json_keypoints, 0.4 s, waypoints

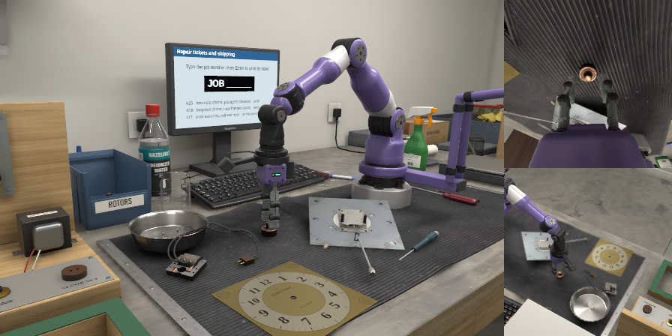R 389 10 35, 0 0 -100, -37 -93 0, 34. Camera 901 606 315, -60 -77 -22, -79 61 1
{"arm": {"points": [389.2, 10.3, 154.8, 399.3, 35.6, 34.9, 379.0, -14.7, 34.8]}}

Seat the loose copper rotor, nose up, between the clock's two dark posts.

{"arm": {"points": [388.9, 9.7, 152.1, 392.8, 19.7, 32.1, 385.4, 0.9, 32.0]}}
